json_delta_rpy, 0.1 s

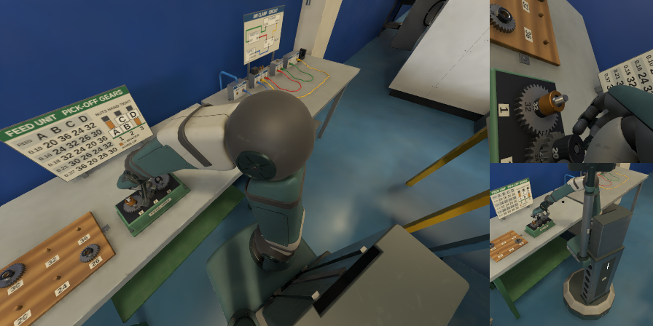R 449 286 940, 22 -15 -96, 56 83 0, 21, tips 17 22 106, 17 72 108, 6 44 74. Base. Camera 4 133 1462, 53 -33 -78, -53 -85 0

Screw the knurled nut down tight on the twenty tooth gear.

{"arm": {"position": {"x": 1.7, "y": -0.7, "z": 0.4}, "rotation": {"roll": -0.4, "pitch": -1.3, "yaw": 1.7}, "grip": 0.23}}
